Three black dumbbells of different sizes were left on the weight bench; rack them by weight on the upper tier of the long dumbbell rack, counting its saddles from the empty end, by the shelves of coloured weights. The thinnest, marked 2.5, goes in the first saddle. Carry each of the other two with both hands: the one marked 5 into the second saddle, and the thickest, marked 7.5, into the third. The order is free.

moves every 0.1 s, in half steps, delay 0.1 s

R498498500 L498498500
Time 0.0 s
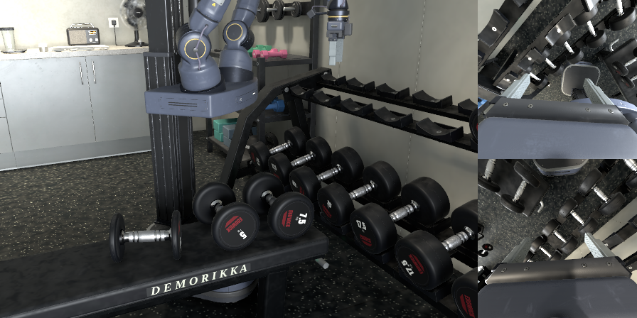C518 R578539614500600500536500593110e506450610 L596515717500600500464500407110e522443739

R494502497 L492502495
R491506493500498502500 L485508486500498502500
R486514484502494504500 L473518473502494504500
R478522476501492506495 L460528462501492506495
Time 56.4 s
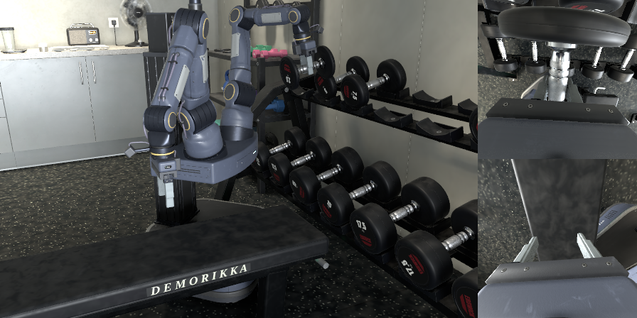C518 R447624533500600500460500592079e465507582 L569556709520598508539500408032e496506756

L509444630503498492500
L509446630
L508444632503498494500
L510446634503498492500
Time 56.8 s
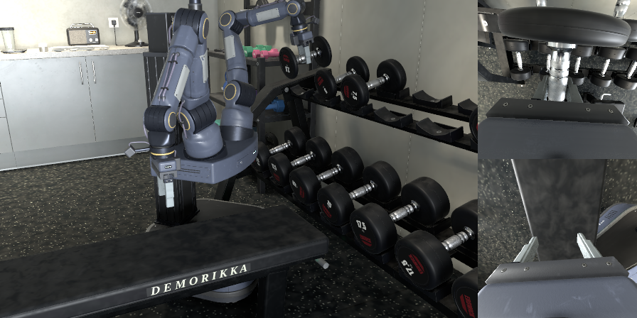C518 R447624533500600500460500592079e465507582 L571549736522597509539500408032e486510761

L511454630503498492500
L517460630505498492500
L522466633505498492500e504498498
L527478629505498492500e516494498
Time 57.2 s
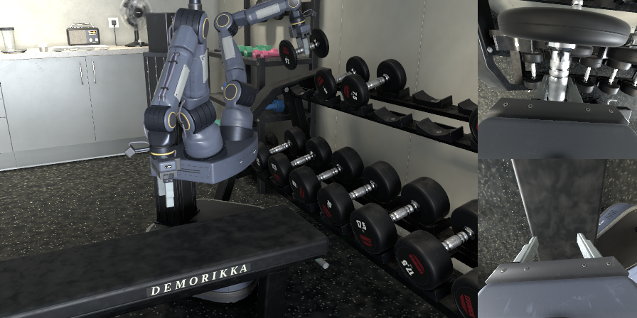C518 R447624533500600500460500592079e465507582 L573543765526596511539500408032e484511762

L531486630505498490500e527490493
L534492618505498490500e537488488
L534496602e548482479
L533502590505498492500e552484481
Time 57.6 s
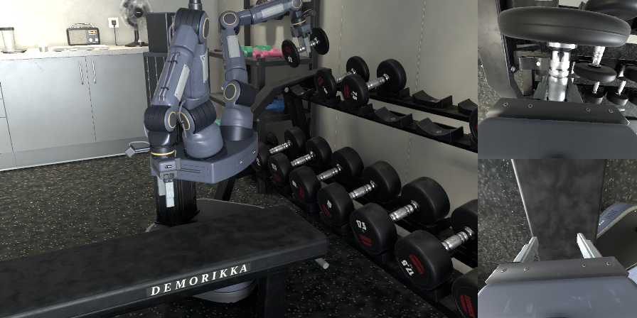C518 R447624533500600500460500592079e465507582 L580545791530595512540499408032e491508760

L532510582505498492500e549496495
L532516576505500492500e542512520
L530530559505500494500e529522535
L528544541e516524536
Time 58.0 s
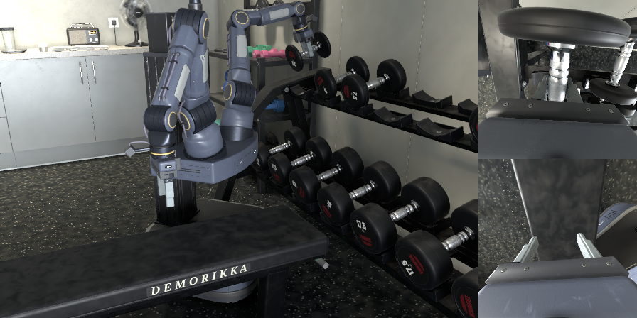C518 R447623533500600500460500592079e465507582 L586552809533594513540499408032e500511765

L522548520e509522527
L517538510e506516521
L510520501e503508510
L508504499e502502504
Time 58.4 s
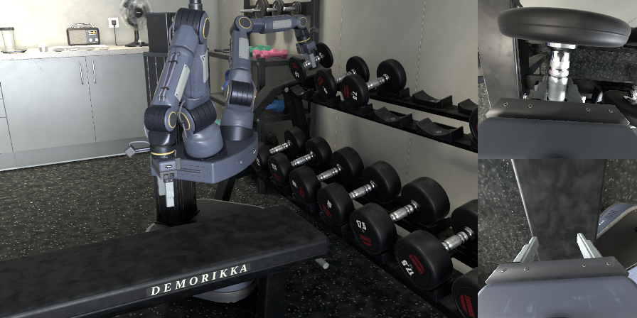C518 R447623533500600500460500592079e465507582 L590567815533593514540499409032e501515771

L504494496e502500500
Le500498496
hold
hold
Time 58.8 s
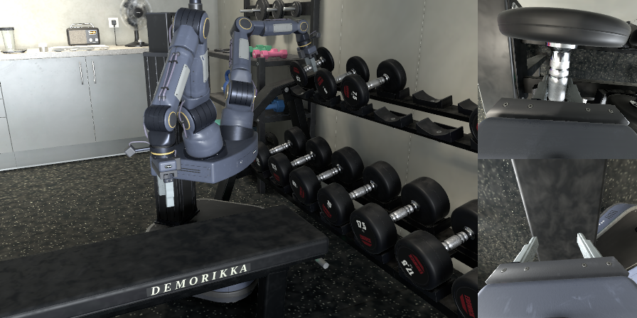C518 R447624533500600500460500592079e465507582 L591569815534593514540500408032e501516771

L496480498502500498500
hold
hold
L498486498
